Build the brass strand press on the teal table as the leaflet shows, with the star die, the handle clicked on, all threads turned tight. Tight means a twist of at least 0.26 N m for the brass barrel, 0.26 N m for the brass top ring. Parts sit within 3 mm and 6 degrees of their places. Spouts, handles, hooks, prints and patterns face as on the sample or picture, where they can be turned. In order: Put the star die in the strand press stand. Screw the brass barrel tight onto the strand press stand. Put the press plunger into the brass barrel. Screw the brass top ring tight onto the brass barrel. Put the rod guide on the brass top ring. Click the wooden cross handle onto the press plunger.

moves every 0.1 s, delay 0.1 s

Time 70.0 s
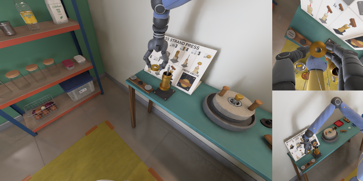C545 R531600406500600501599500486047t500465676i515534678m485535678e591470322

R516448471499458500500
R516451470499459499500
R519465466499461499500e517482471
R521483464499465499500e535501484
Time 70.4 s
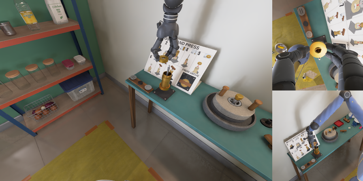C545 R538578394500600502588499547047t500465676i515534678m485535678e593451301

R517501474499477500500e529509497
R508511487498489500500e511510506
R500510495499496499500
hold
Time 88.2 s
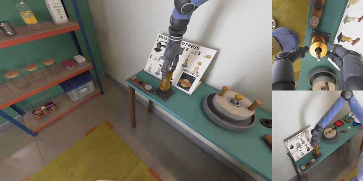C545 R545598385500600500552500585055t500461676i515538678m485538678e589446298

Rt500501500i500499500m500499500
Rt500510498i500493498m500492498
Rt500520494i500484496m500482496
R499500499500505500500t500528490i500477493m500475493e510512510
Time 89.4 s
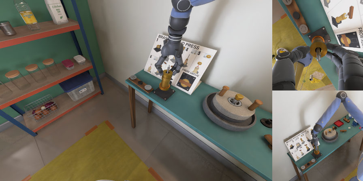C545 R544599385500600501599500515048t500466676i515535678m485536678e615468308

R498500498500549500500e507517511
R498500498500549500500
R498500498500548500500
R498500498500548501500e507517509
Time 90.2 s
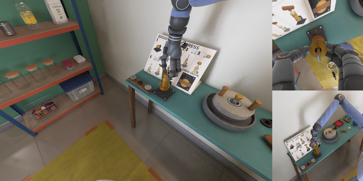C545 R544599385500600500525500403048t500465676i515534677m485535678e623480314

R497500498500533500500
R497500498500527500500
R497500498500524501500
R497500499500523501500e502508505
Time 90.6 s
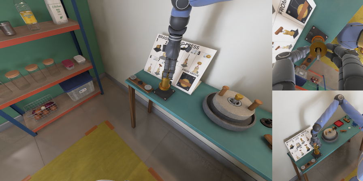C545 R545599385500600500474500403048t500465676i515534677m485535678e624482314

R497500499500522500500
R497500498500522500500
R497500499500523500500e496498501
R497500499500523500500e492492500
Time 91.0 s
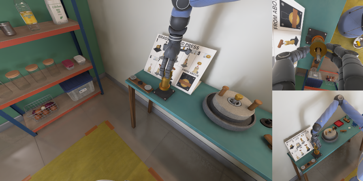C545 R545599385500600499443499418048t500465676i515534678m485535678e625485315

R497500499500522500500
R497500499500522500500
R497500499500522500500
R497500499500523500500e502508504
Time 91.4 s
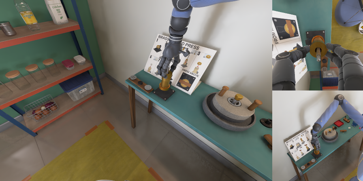C545 R545599385500600499419499441048t500465676i515534678m485535678e625483314

R497500499500523500500
R497500499500522500500e498500502
R497500499500522500500e494493499
R497500499501523500500
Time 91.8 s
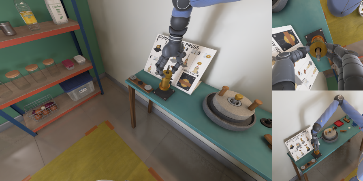C545 R545599385499600499404499472048t500465676i515534678m485535678e625484314

R497500499501523500500
R498500499500523500500e502508505
R497500500500523500500
R497500499500523500500
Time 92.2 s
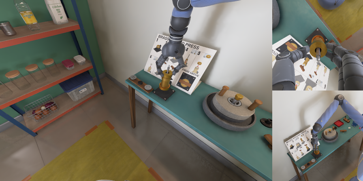C545 R545599385500600500400500505048t500465676i515534678m485535678e625483314

R499500499500500500500
Ri500482495m500475493
hold
hold
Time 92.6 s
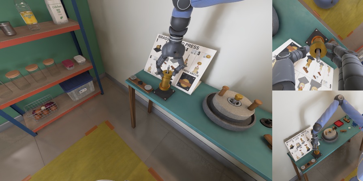C545 R545599384500600499401500513047t500465676i515532677m485536678e626485315

hold
R499500501500501500500
R499500501500507500500
R499500501501512499500
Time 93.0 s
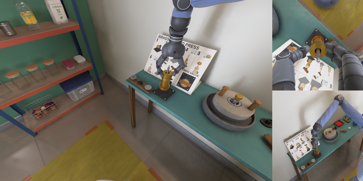C545 R545599384499600499401499514047t500465676i515532678m485536678e626485315

R499500501501510499500
Re499502502
hold
hold
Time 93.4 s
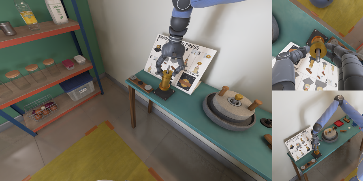C545 R545599384500600500403500525047t500465676i515532678m485536678e626485315

Rt500522493i500486496m500481495
R500499502t500508498i500495499m500493499
Rt500499500i500501500m500501500
R499497502t500498500i500502500m500502500
R499489501t500497500i500503500m500502500e494489496
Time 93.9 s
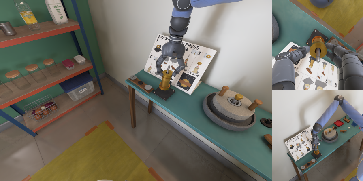C545 R545599384500600499403500525051t500463676i515534678m485539678e626485315

R499477500t500496500i500503500m500503500e489475489
R500460498500501500500t500492500i500509500m500506500e490471484
R504451496m500505500e496476482
R525464488i500506500e514487477
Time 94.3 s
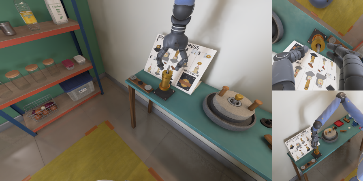C545 R546586384500600500404500526062t500457676i515541678m485542678e623475309

R546486481t500505500i500495500m500495500e532499472
R557506477t500512500i500488500m500488500e541510473
R555519477t500512500i500488500m500488500e540516476
R549527479t500503500i500498500m500498500e536520482
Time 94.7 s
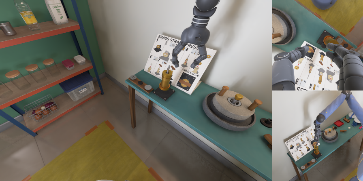C545 R565582377499600500404499526052t500462676i515536678m485537678e635472296

R540530482t500507499i500494499m500494499e530521487
R529525487t500503500i500496500m500496500
R518516491t500507499i500494499m500494499
R508507495t500517495i500486497m500486497
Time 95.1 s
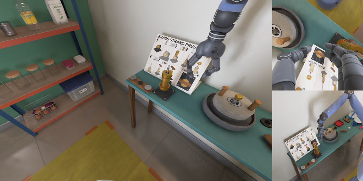C545 R582593370499600500404499526039t500469676i515530678m485531678e649479287

R501502498t500503500i500498500m500497500
Rt500496502i500502501m500502501
hold
B500500499
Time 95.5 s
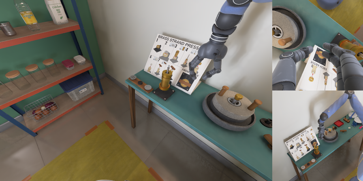C545 R583594370500600500404500526032t500473676i515527678m485527678e651481286

Rm500501500 B500500493
B500500480
B500500465
B500500453
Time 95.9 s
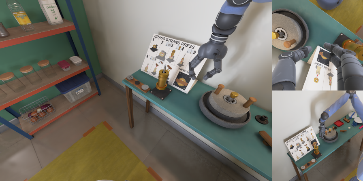C545 R583594369500600499404500526036t500470677i515528678m485528678e651480287

B500500442
B500500434
B500500429
B500500428
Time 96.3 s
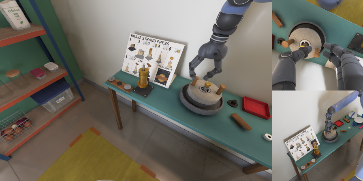C545 R584594369500600500404500526036t500470677i515528678m485528678e650481289

B500500428
B500500434
B500500441
B500500452
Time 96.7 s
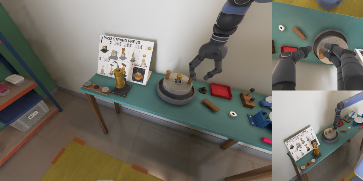C545 R584594369499600500404499526036t500470677i515528678m485528678e651481288

B500500465
B500500480
hold
hold
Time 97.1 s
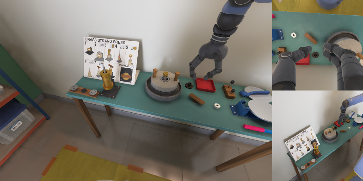C545 R584594369499600500404499526036t500470677i515528678m485528678e653481285

hold
hold
R506506496500496500500
R514513493500491500500
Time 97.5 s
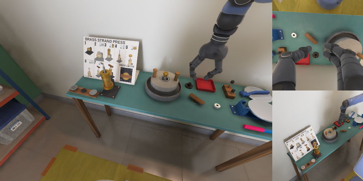C545 R585594369500600500403500526036t500470677i515528678m485528678e654481284

R526522489500486500500
R535529486500481499500e517516491
R540534483500477499500e519518488
R542535482500475499500e521520486
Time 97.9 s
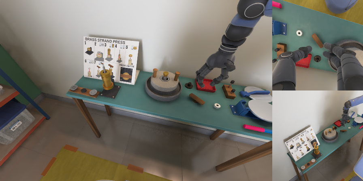C545 R598604364500600500400500501036t500470677i515528678m485528678e661486279

R543536482501475500500e521522486
R543537482500475500500e524530486
R540534483500477499500e524537488
R535532486500480499500
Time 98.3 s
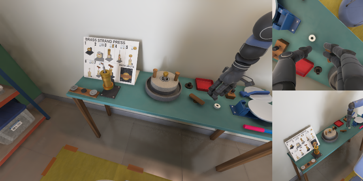C545 R617620357499600500407499464036t500470677i515528678m485528678e672496269

R522525491501487499500
R509518496501494499500
R501510498500498499500
hold
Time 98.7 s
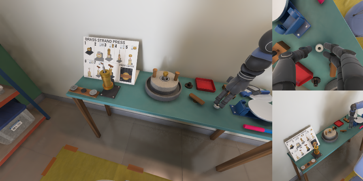C545 R625630354499600500414500449036t500470677i515528678m485528678e679506263

hold
hold
hold
hold
R500500499
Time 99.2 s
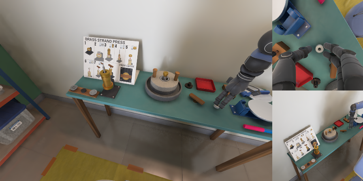C545 R625630354500600500414500449036t500470677i515528678m485528678e679507264

hold
hold
hold
R497504498
R496510496
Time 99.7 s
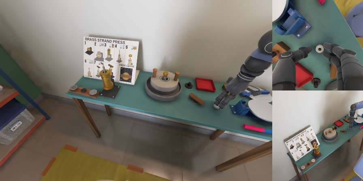C545 R625630354500600500414500449036t500470677i515528678m485528678e679507264

R497514496e500513513
R498516498t500505500i500496500m500496500e503520512
R498514499m500495500e501517512
R498510499t500506500i500495500
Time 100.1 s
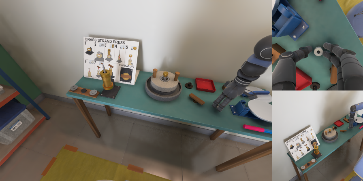C545 R624637353500600500414500449032t500473677i515527678m485527678e680512265

Rt500506500i500495500m500495500
Rt500501500i500496500m500500501
R499501499i500495500
Ri500495500m500500499
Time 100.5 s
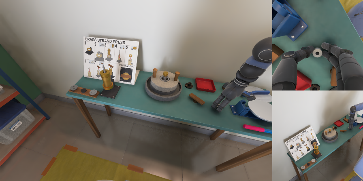C545 R624638353500600500414500449025t500476677i515521678m485525679e681514265

hold
Ri500495500
Ri500495500
Ri500495500
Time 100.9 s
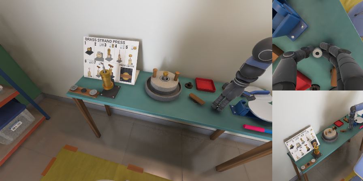C545 R624638353500600500414500449022t500476677i515516678m485525678e681514265

Ri500495500
Ri500495500
Ri500495500
Rt500503499i500499499m500499500
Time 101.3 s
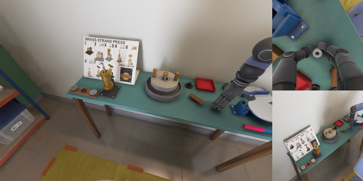C545 R624638353500600500414500449020t500476677i515510678m485525678e681514265

Rt500508497i500496498m500495499
Rt500513495i500493496m500491497
Rt500509497i500495498
R499498499m500490497
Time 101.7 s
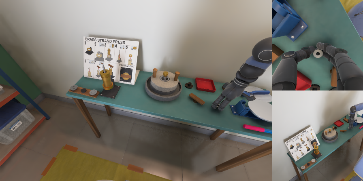C545 R624638353500600500414500449013t500480675i515504675m485526678e681514265

R499490499i500499500m500489497
R495481500t500507498m500488497
R477475503t500508498
R458474507i500499500e478478532
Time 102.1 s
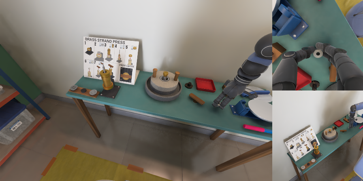C545 R623633353500600500414500450012t500480675i515503675m485526678e681513264

R446474511t500509497i500498499m500487496
R441474512t500510497i500497499m500486496
R440476510t500511496m500485495e468480542
R441477510i500498499e465479541
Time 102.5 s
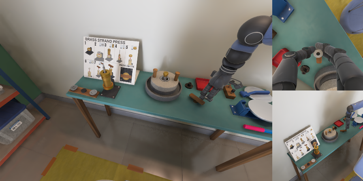C545 R600621358501600500414501449010t500481676i515501674m485526678e671503277

R440477511t500511496i500498499m500484495e463481541
R439478511e462483540
R439479512e460484539
R439480512e457486538
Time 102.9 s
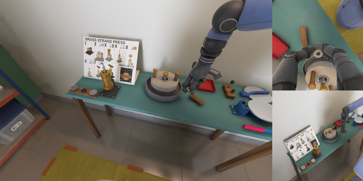C545 R574612363501600500414500449009t500481676i515499673m485526678e656493293

R438482511e456488536
R438482511e455490535
R438482511e454490533
R438482511e452491531
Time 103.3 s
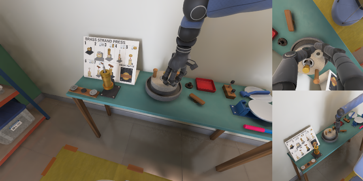C545 R547603368501600500414500449009t500481676i515499673m485526678e637486307

R437482511e450492530
R438483511e450493527
R438483511e448494525
R438482511e447495522
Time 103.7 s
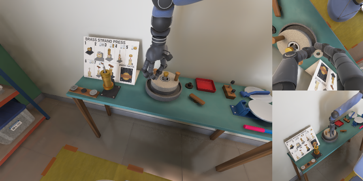C545 R521595373501600499414500449009t500481676i515499673m485526678e616480318

R438482511e440483513
R439483511e437479508
R438482511e439488510
R438482511e442497512
